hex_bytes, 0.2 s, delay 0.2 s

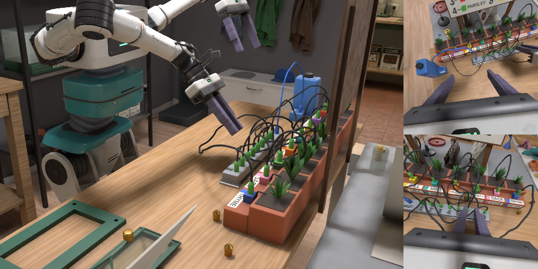R 105 423 1068, 61 72 -34, -49 0 -87, 20. L 164 252 1399, 40 86 -31, -61 0 -79, 100. Base. Camera 1412, 1 38 92, 100 -2 0

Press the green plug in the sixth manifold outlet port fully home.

7E77EC871800800800D7280080080080080080037A800800800
